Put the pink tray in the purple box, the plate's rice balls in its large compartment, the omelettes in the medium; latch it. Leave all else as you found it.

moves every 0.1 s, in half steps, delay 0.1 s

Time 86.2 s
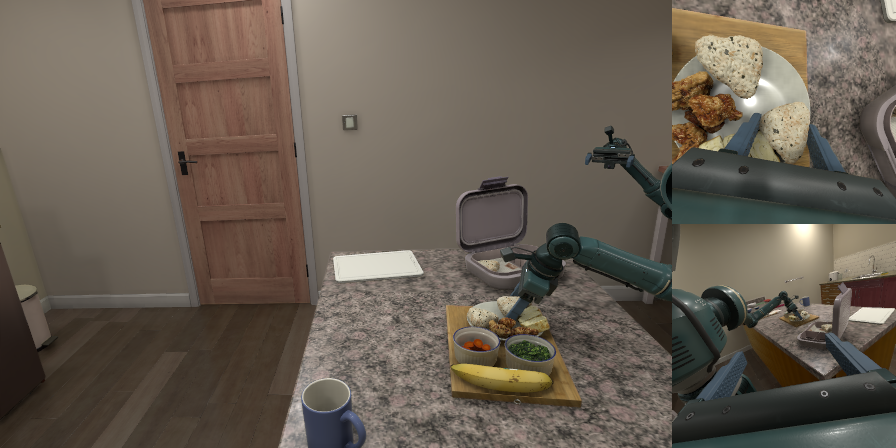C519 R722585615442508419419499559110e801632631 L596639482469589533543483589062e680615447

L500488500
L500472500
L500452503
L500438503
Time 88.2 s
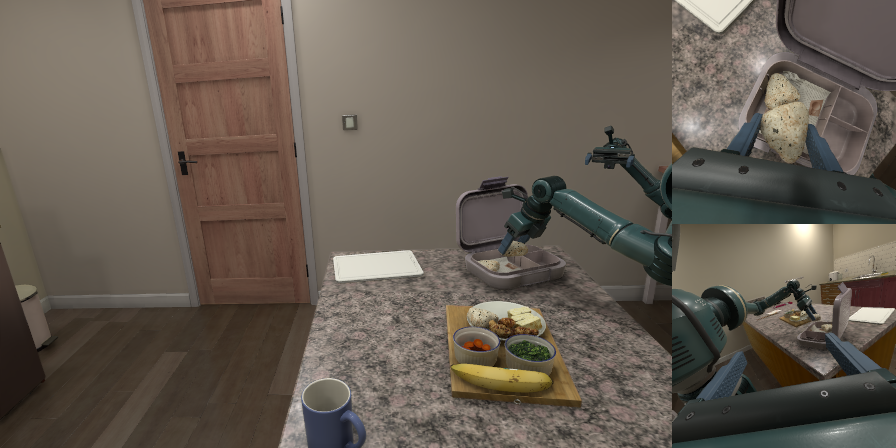C519 R722585615441508419419499559110e801632631 L615624537478588542589500546059e663598452

L500518503
L499506499
hold
hold
L499510504499500499500
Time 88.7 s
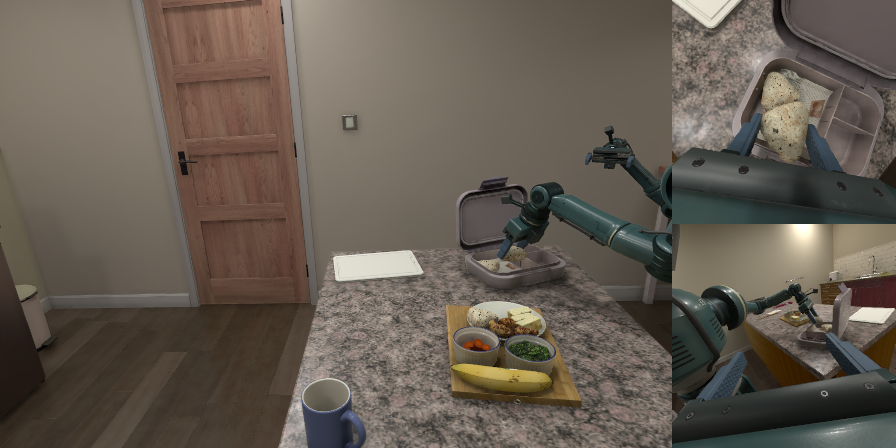C519 R722585615442508419419499559110e801632630 L615628538478588542589500546059e662597452

L499520507
L499526507499502499500
L500530503
L500532500
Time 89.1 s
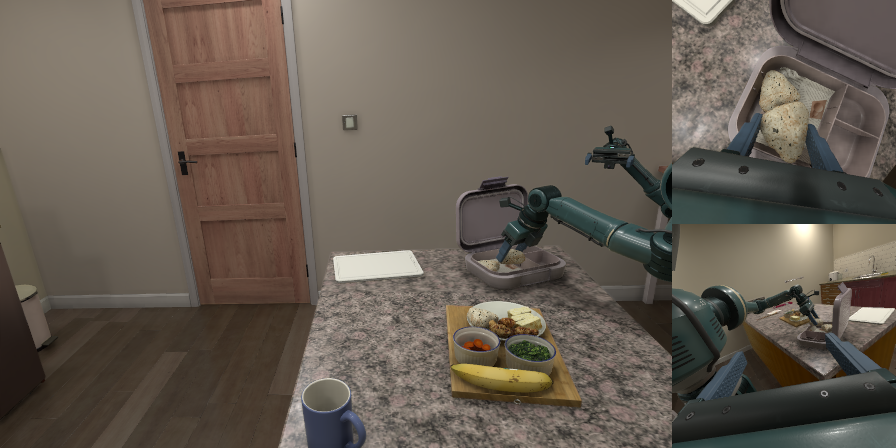C519 R722585615441508419419499559110e801632630 L614632539479589541589500545059e662596453

L500530500
L500530500
L500530500
L501528499
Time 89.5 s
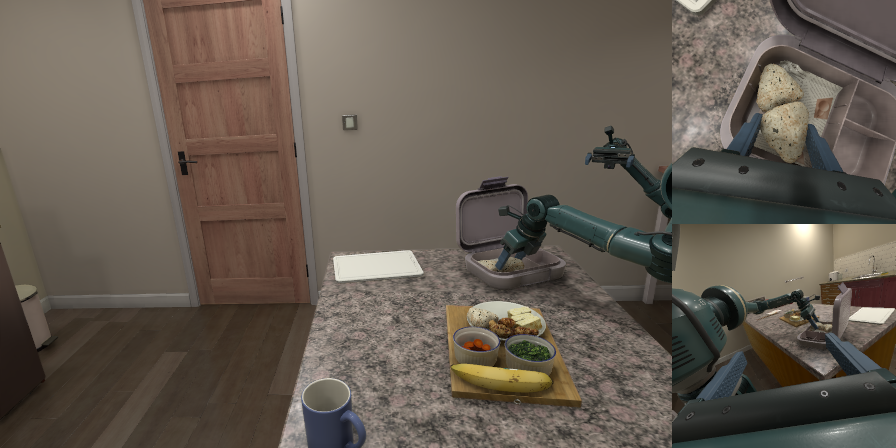C519 R722585615442508419419499559110e801632630 L615639540479589541589500545059e662597452

L500522500
L500514500
hold
hold
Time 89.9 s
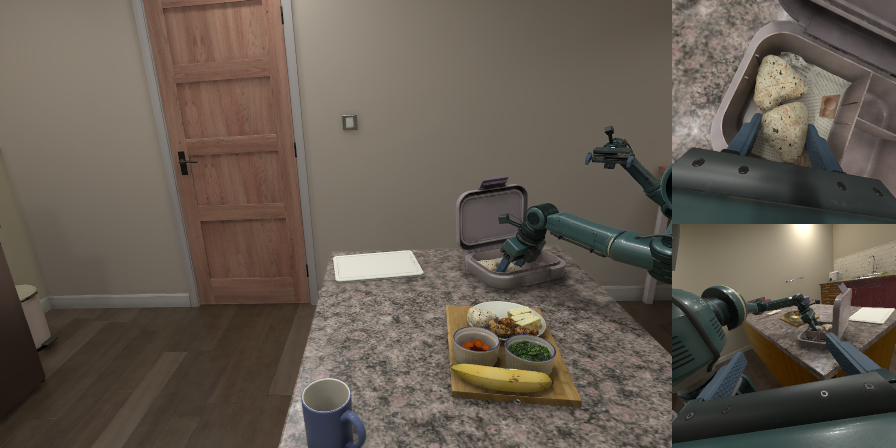C519 R722585615442508419419499559110e801632630 L615643540479589541589500545059e663597452

hold
L500500500500500500512
hold
hold
hold
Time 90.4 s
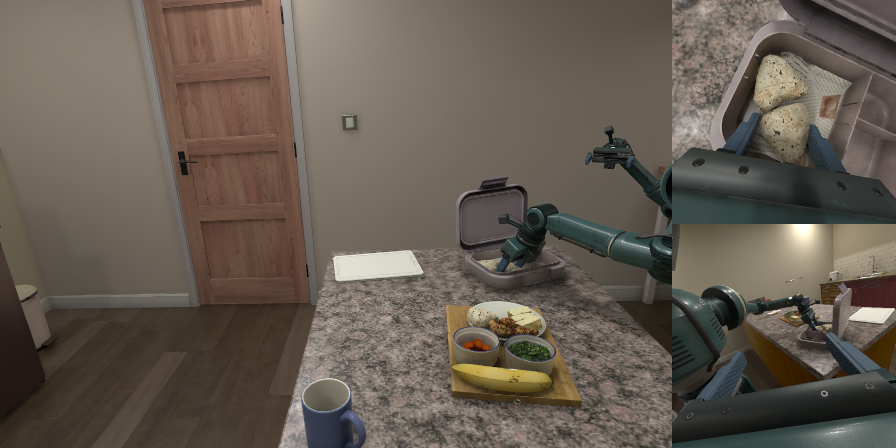C519 R722585615442508419419499559110e801632630 L615643539479589541589500545071e663597452

L500492500
L500478500
L500462500
L500448500
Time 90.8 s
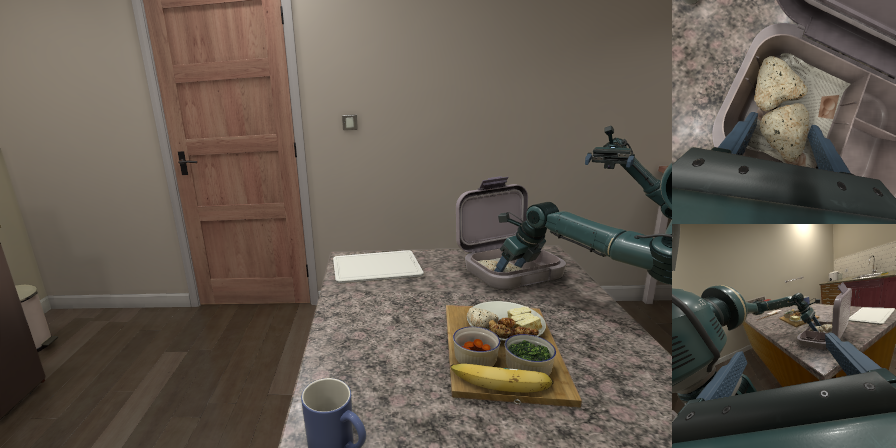C519 R722585615442508419419499559110e801632630 L615641539479589541589500545071e663597452

L500434497500498500500
L498422493501494499500
L493430483503484500500
L484452475506474503500e507504495
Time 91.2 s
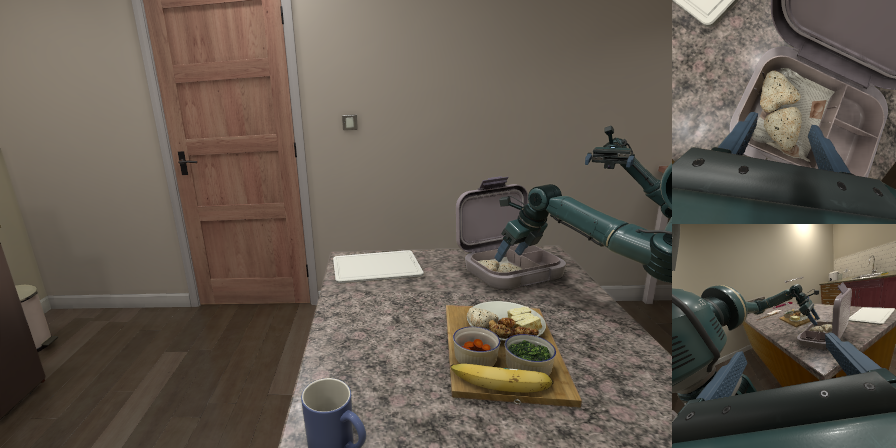C519 R722585615442508419419499559110e801632630 L614628539479589541589500547071e661596453

L480474471506466505500
L479486470504462504500
L479490470506462503500
L477490472507464504500
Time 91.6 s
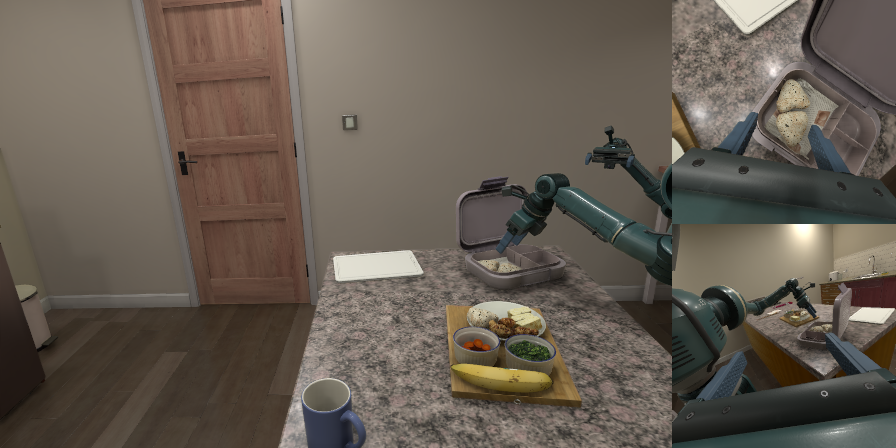C519 R722585615442508419419499559110e801632630 L611620533468587538576500565071e663598452

L479492470506464505500
L479494470504462504500
L479494470504462504500
L479494470506462503500
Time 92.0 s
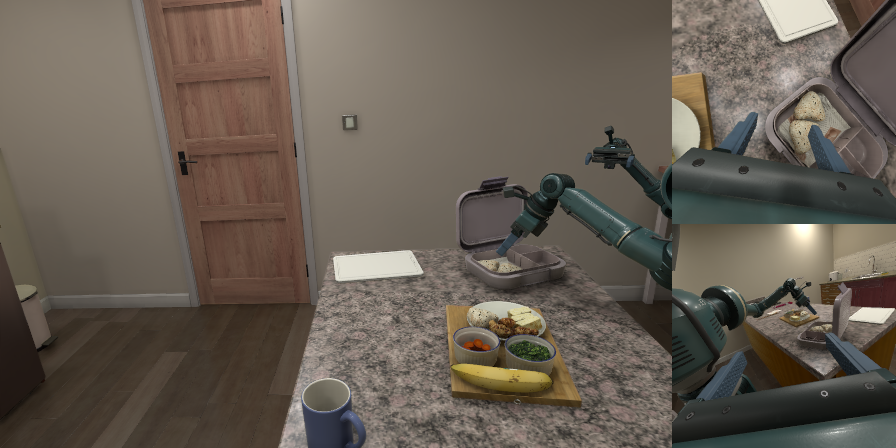C519 R722585615442508419419499559110e801632630 L605618526455584530553498585071e666601451

L480494469506462503500
L480494469504462504500
L480496469504464504514
L480496469504464504500
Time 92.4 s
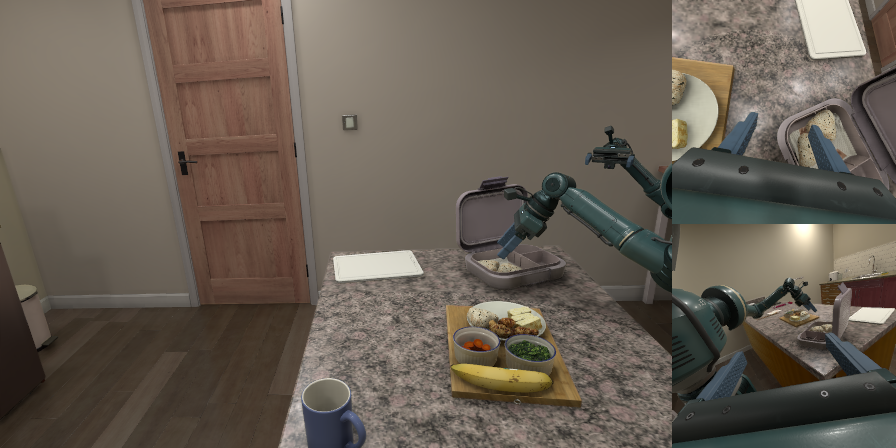C519 R722585615442508419419499559110e801632630 L601617520446582520528495596071e666602451

L481496467503462503500e496490499
L481496467503462503500
L481498467504462501500
L481498467504462501500
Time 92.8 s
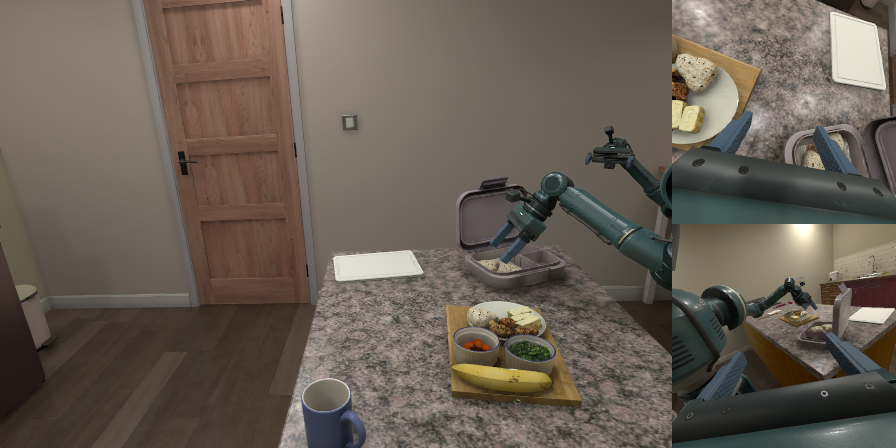C519 R722585615442508419419499559110e801632630 L597617514441581508505493600085e666601451

L481498467501462501500
L483498468501462501500
L484500467503462500500
L484500467503462500500
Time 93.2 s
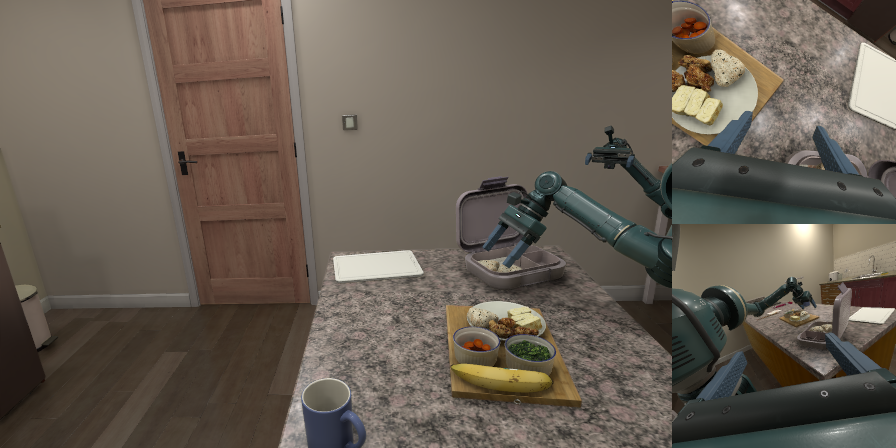C519 R722585615441508419419499559110e801632630 L593616507441580493477491597085e663599452

L484502467503462500500
L484502467503462503500
L484502467503462503500
L485502468503464500500
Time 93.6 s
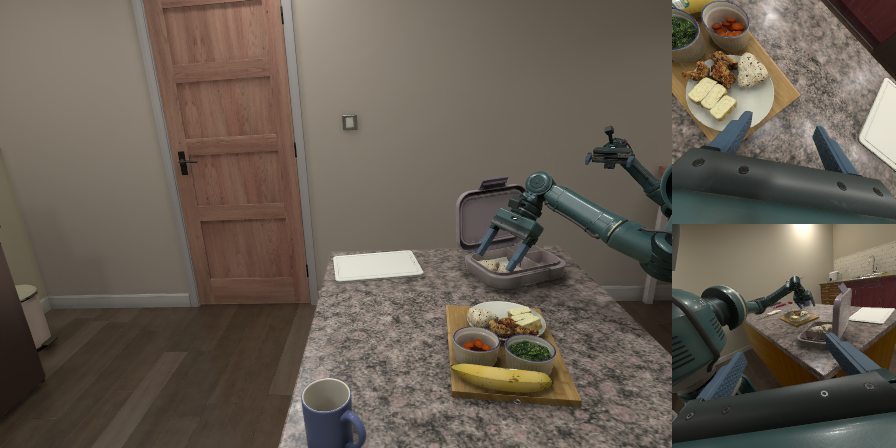C519 R722585615441508419419499559110e801632630 L589617499445580477449489585085e660595454

L485502468503464500500
L485504468504462501500
L485504468504462501500
L485504468504462501500
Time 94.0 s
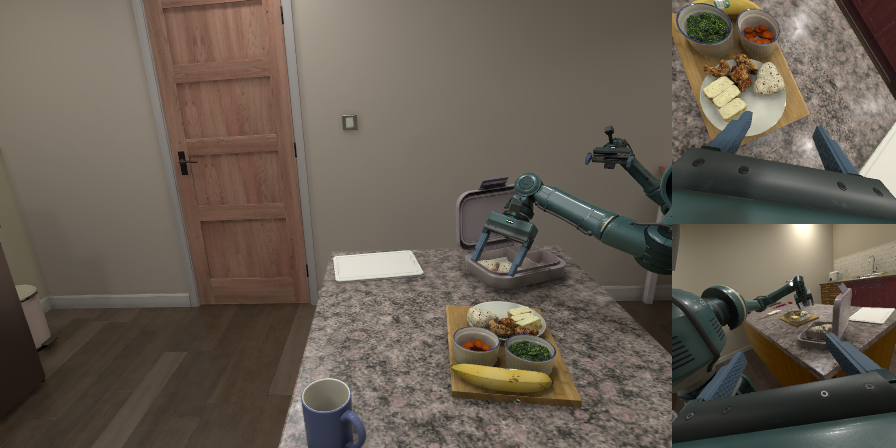C519 R722585615441508419419499559110e801632630 L586618493453581466428487568085e657591456

L487504470504462501500
L487504470504462501500
L487504470504462501500
L487506470504464501500
